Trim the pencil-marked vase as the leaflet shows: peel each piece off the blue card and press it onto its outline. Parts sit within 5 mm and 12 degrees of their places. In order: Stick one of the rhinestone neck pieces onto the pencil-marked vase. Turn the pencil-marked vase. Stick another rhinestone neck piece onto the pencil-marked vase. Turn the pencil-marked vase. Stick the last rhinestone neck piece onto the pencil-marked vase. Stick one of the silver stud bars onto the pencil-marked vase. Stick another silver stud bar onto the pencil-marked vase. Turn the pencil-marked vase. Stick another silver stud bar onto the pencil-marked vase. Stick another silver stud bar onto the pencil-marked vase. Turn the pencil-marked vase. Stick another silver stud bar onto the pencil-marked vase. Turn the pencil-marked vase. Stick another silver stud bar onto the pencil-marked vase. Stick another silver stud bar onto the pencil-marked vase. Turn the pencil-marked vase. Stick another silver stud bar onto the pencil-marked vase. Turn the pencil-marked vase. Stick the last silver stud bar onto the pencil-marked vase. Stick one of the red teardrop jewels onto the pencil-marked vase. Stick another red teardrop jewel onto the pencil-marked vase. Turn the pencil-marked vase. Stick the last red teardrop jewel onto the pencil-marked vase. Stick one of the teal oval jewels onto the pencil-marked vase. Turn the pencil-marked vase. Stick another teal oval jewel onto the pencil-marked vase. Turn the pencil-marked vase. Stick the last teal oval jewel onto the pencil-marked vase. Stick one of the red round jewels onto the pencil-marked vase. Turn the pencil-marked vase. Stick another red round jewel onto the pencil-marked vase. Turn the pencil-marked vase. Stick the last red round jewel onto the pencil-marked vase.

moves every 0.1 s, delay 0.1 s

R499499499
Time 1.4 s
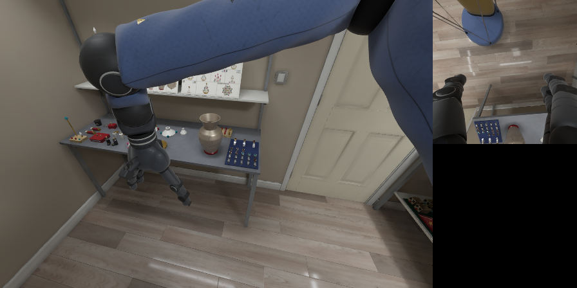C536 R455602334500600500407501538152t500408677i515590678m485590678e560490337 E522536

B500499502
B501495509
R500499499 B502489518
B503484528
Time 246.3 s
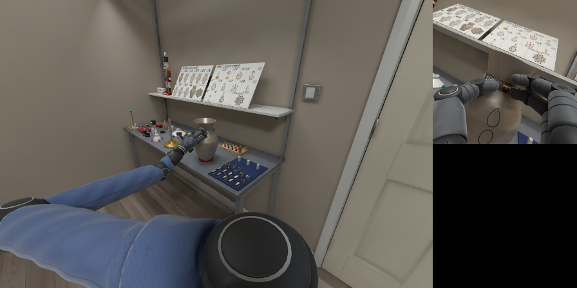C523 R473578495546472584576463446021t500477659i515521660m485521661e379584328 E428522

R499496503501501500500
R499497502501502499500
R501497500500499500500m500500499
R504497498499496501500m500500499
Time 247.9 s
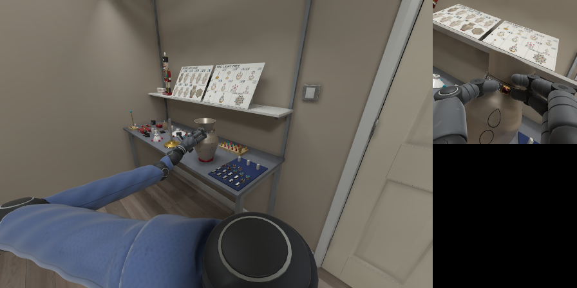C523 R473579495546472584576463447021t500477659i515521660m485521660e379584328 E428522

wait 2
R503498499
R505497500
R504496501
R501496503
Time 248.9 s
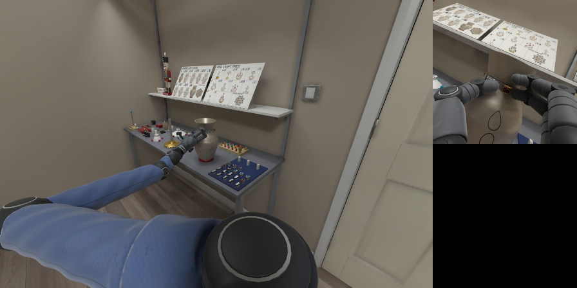C523 R473578497547471583575463445021t500477659i515521660m485522660e380584330 E428522

R503497499500499500500
R499498501501504499500
R499499500500501500500e501499503
R502499498499496501500m500500499
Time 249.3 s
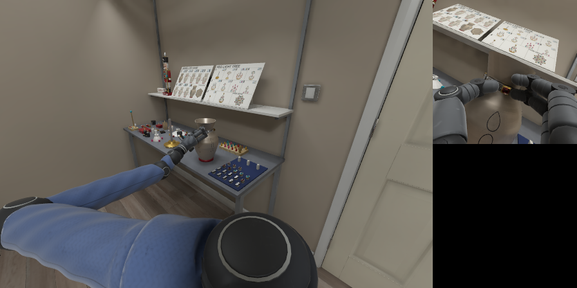C523 R473577497547471584575463445021t500478659i515521660m485521660e380585330 E428522

Rm500499499
R501498499501501500500
R499498498
R499499497
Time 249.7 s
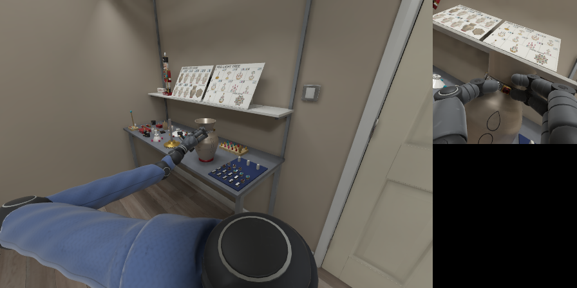C523 R474578497544473585577463448021t500477659i515521660m485521659e380584330 E428522

R499500496m500500501
R499501496
hold
hold
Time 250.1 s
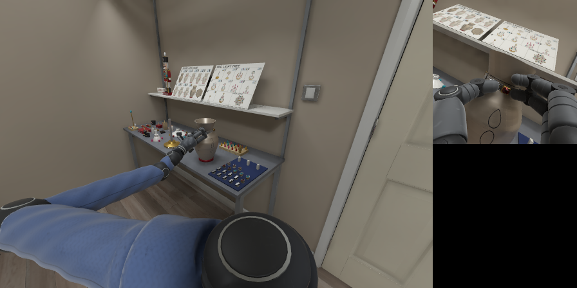C523 R473579496546472584576463446021t500477659i515521660m485521660e379585329 E428522

hold
R503498499
R505498499500499500500
R503497500
R501496502
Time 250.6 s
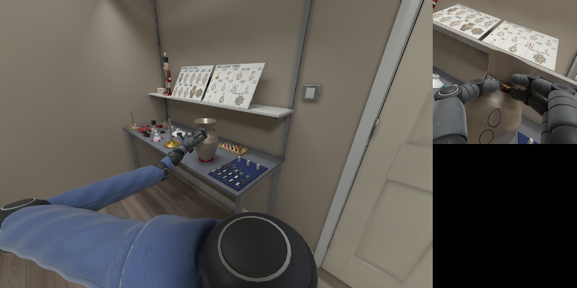C523 R474579496545472585576463447021t500477659i515521660m485521660e380585329 E428522

R499496503500502500500
R499497502501503500500
R501497500500499500500
R504497499498495501500e501497504
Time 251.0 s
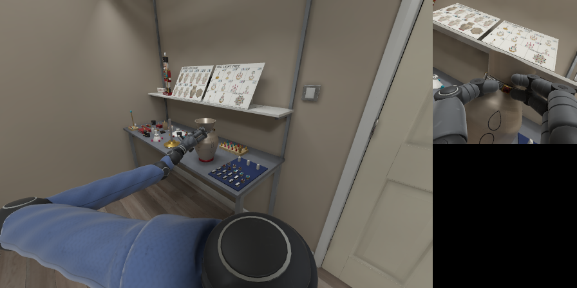C523 R473578497547471584575463445021t500477659i515521660m485521660e380585330 E428522

R503497499500498500500e501499504
R499498500502503499500
R499499500500501500500
R502498499498497501500
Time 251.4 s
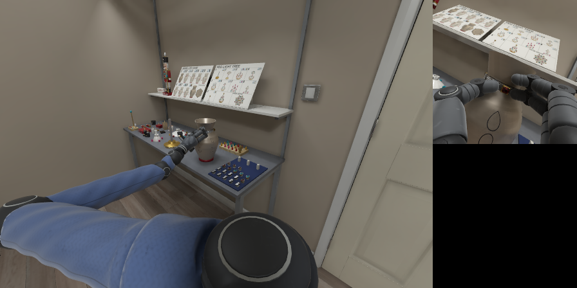C523 R474578497545471584576463447021t500477659i515521660m485521660e380584330 E428522

hold
R501497498501501500500m500501500
R499498498m500501500
R499499497
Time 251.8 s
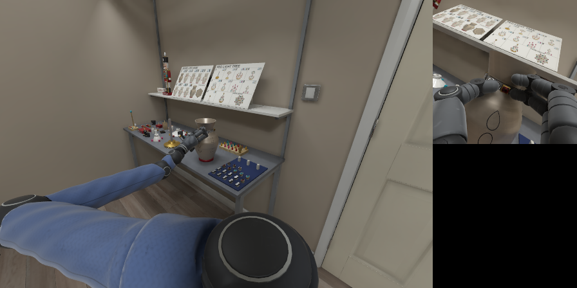C523 R474578497544473586577463448021t500477659i515521660m485521660e379583330 E428522

R499500496
R499501496
hold
hold
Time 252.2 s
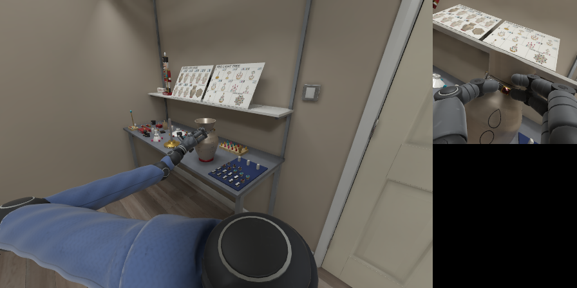C523 R473578496545472585577463448021t500477659i515521660m485521660e379584329 E428522

R501499499
hold
hold
hold
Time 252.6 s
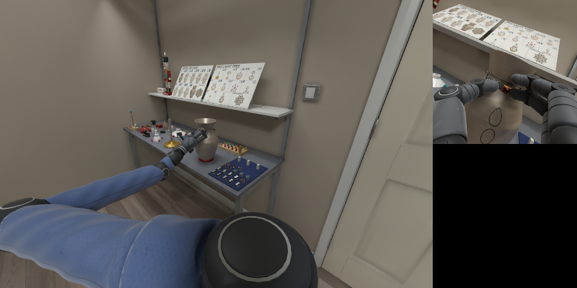C523 R473579496545472585577463447021t500477659i515521660m485521660e379584329 E428522

hold
R503496498
R504495498501500500500
R503495500
R500496502
R499496503501501500500
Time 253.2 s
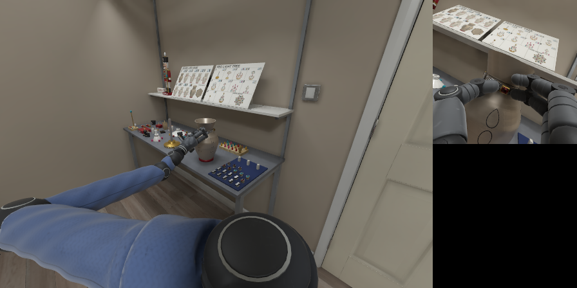C523 R474578496545472585577463447021t500477659i515521660m485521660e379584329 E428522

R499497502501502499500
R502498500500499500500
R504498498498496501500
R503497499499499500500m500499500
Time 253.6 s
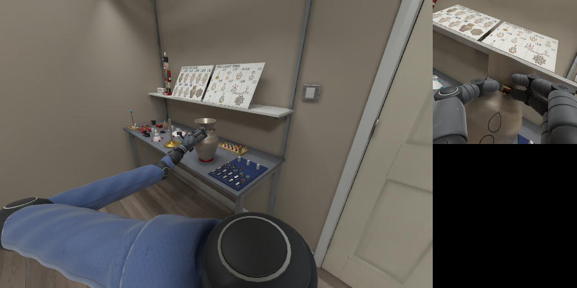C523 R474577497545471584576463447021t500477659i515521660m485522660e380585330 E428522

R499497500501503499500
R500498500501501500500e502500505
R502498498499496501500
R503498498499497501500
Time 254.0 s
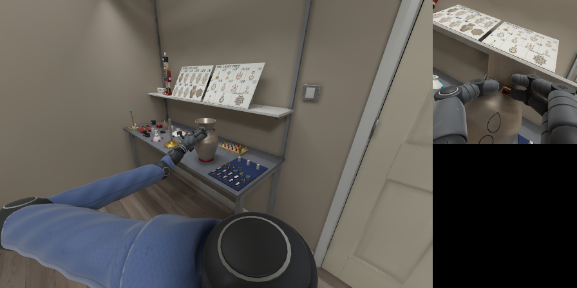C523 R474577497545471585576463447021t500477659i515521660m485521660e380584330 E428522

R501498499501501500500
R499499499
R499499497
R499500496
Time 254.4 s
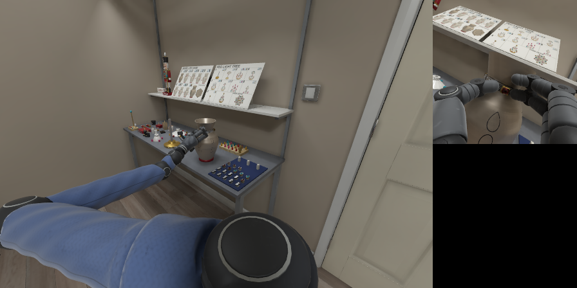C523 R474577496544472585577463448021t500477659i515521660m485521660e380584330 E428522

R500501496
R500501497
hold
hold
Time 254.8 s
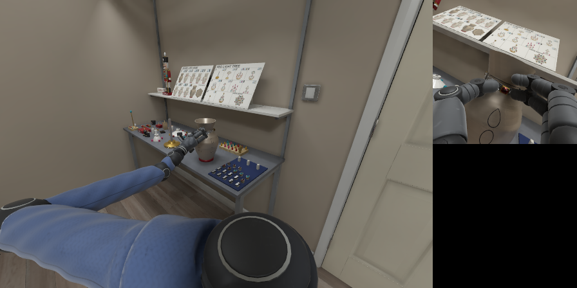C523 R473578496544472585577463448021t500477659i515521660m485521660e379585329 E428522

hold
R502498499
R503497499500501500500
R502496501
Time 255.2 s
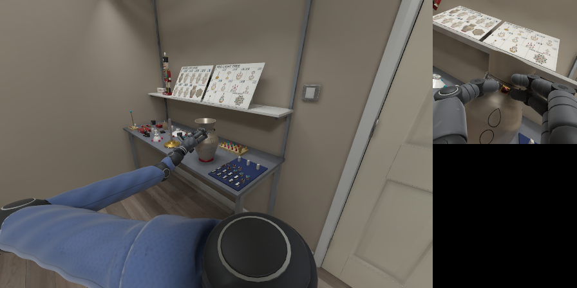C523 R474578496544472585577463448021t500477659i515521660m485521660e379585329 E428522

R500496502
R500496503500502500500
R500497502
R502497500500499500500
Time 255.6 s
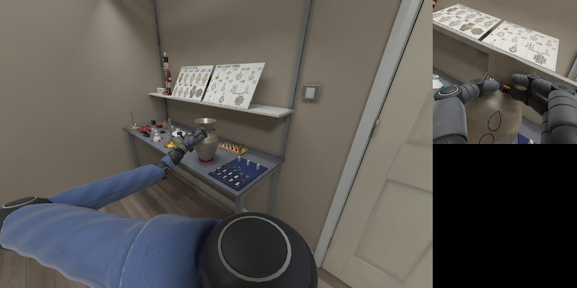C523 R474578497546472584575463446021t500477659i515521660m485521660e380584330 E428522

R504497498499495501500
R502497499500499501500
R499498500501504500500m500501501
R499498500500501499500e501500503
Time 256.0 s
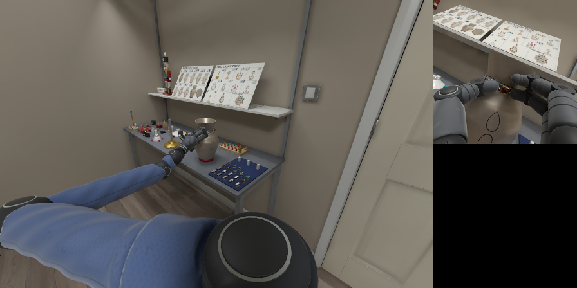C523 R474577497545472585577463447021t500477658i515521660m485521660e380584330 E428522

R503498498499496500500
R504498498500497501500
R501498499501501500500
R499499499
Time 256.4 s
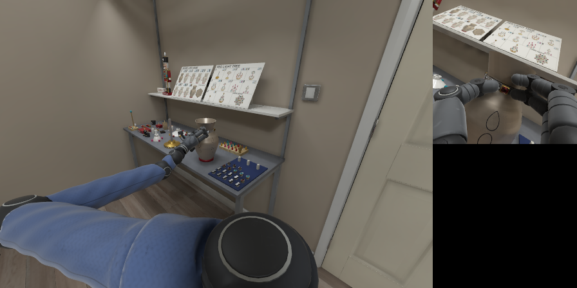C523 R474577497544473586578463449021t500477659i515521660m485521660e380583330 E428522

R499499497m500499500
R499500496
R499501496
hold
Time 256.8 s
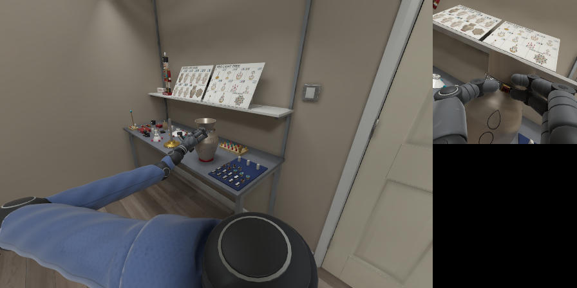C523 R474578496544472585577463448021t500477659i515521660m485521660e379584329 E428522

hold
hold
R502498499
R502497499
R502496500
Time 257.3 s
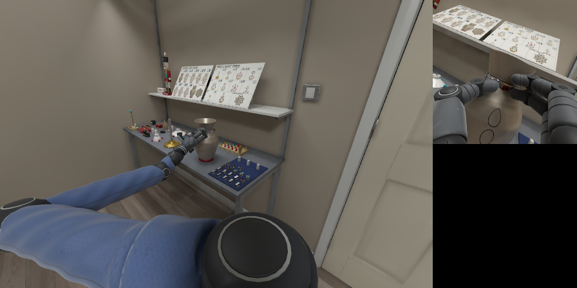C523 R474578496544472585577463448021t500477659i515521660m485521660e379584329 E428522

R502495501
R501496502501502500500
R500497502
R502498500500499501500
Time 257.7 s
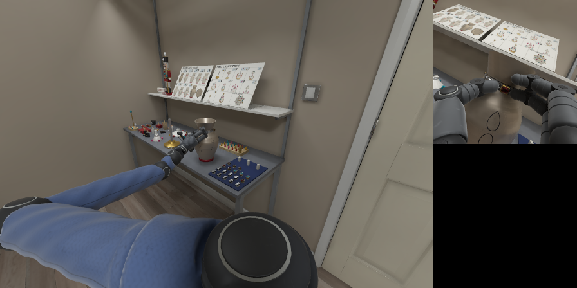C523 R474578497546471584576463446021t500477658i515521660m485521660e380584330 E428522

R504497498499496501500
R502497499500499500500
R499498500501503499500m500501500
R500498500500501500500
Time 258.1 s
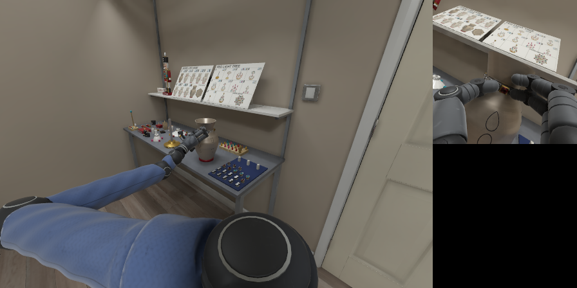C523 R474577497544472585577463448021t500477659i515521660m485521660e380584330 E428522

R503498498499496501500e500497502
R503498498499497501500
R501498499501501500500
R499499499
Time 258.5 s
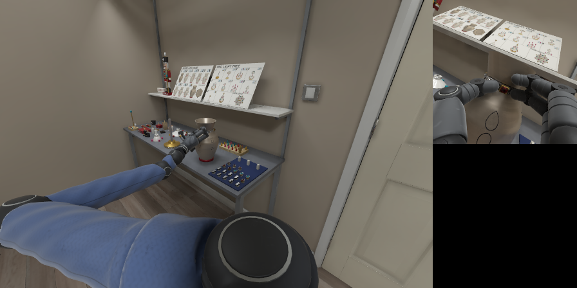C523 R474577496543473586578463449021t500477659i515521660m485521660e379583330 E428522

R499499497
R500500496
R500501496
R500501497
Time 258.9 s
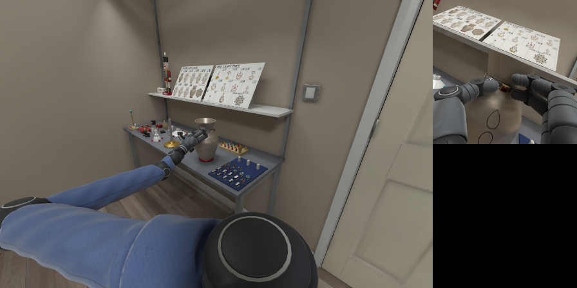C523 R474578496544472585577463448021t500477659i515521660m485521660e379584329 E428522

hold
R500498498
hold
hold
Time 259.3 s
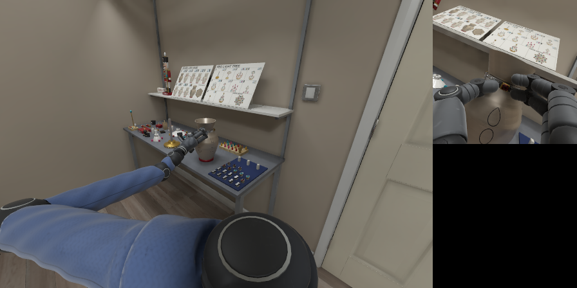C523 R474579495544472585577463448021t500477659i515521660m485521660e379585329 E428522

hold
R501497500500501500500
R501497501
R502496502
R502496502500500499500
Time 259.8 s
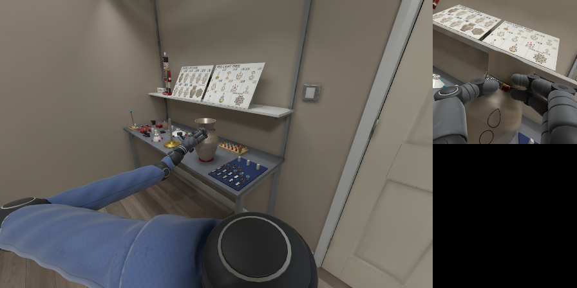C523 R474578496545472585577463447021t500477659i515521660m485521660e379584329 E428522

R501496502500502499500
R500497502501503500500
R502497500500499501500
R504497498499495501500
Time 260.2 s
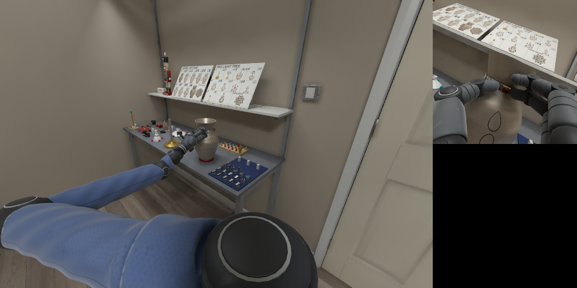C523 R474578497547471584575463445021t500478658i515521660m485521660e380584330 E428522

R503497499500498500500
R499498500501504499500e502500505
R500498500500501500500
R502498498499496501500
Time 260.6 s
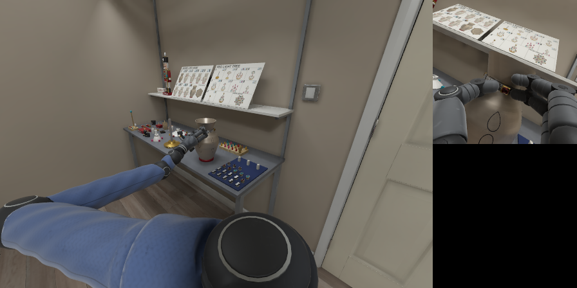C523 R474578497546472584575463446021t500478658i515521660m485521660e380584330 E428522

R503497498499497500500
R501498498501501500500
R499498498501502500500
R499499497
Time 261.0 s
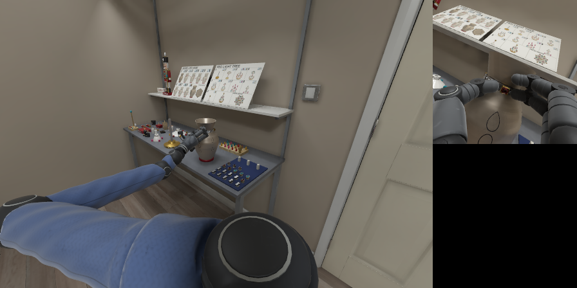C523 R474577497544472585577463448021t500478658i515521660m485521660e380583330 E428522

R500500496
R500501496
R499501497
hold
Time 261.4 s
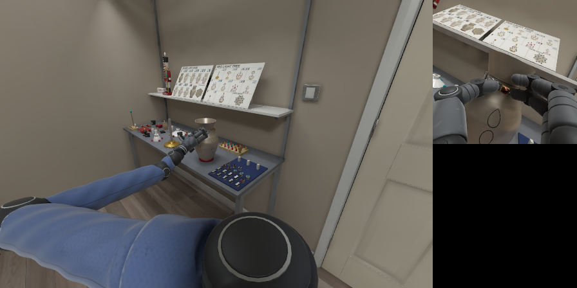C523 R474578496545472585577463448021t500477659i515521660m485521660e379584329 E428522

hold
hold
R503497499
R504496500
R503496501501499500500
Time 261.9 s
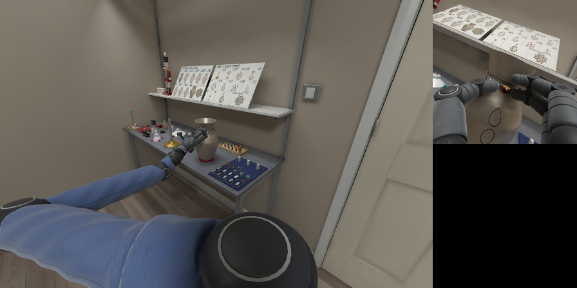C523 R474578496545472585577463448021t500477659i515521660m485521660e379584329 E428522

R501496502
R500497502501502499500
R500497502
R502497500500499500500
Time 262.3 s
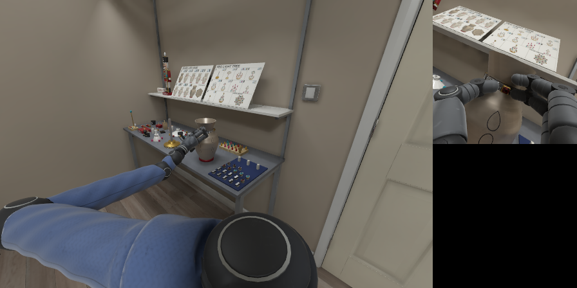C523 R474578497545471585576463447021t500477659i515521660m485521660e380585330 E428522

R504497499499496501500
R502497499500499501500m500499500
R499498500501503500500
R500498500500501500500
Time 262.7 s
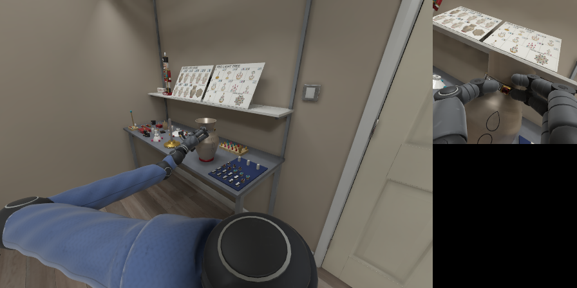C523 R475577497543472586577463449021t500477659i515521660m485521660e380585330 E428522

R503498498499496500500
R503498498499497500500e501497504
R501498498500501500500e500499501
R499498499m500501500e501503501
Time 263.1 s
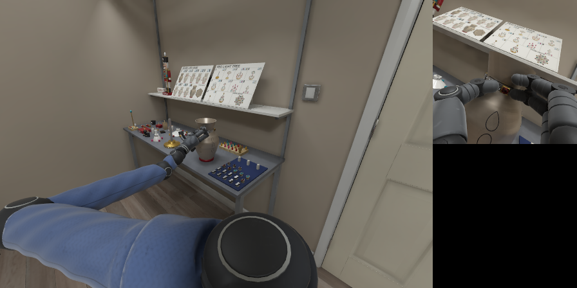C523 R475577497542472586578462450021t500477659i515521660m485520660e380584330 E428522

R499499497501501500500e501503501
R499500496e500503499
R499501496e500505498
R500501497e501505500
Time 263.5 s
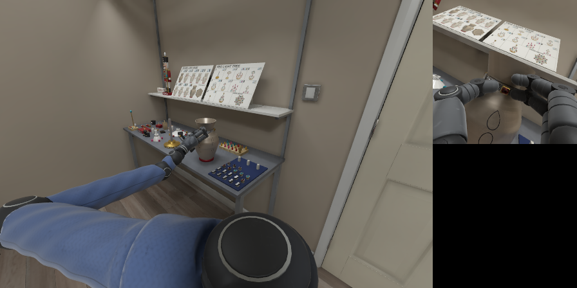C523 R474578496544472585577463448021t500477659i515521660m485521660e380584330 E428522

hold
hold
hold
R501497499
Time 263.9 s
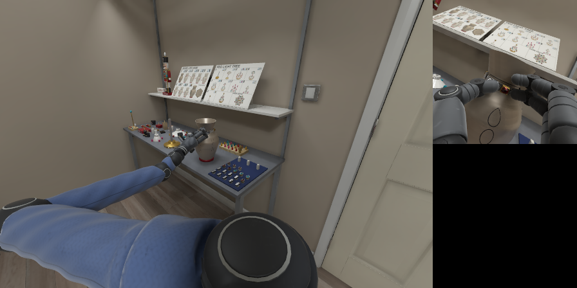C523 R474579496544472585577463448021t500477659i515521660m485521660e380585329 E428522

R502497500
R502496501
R501496502
R500496503500501500500
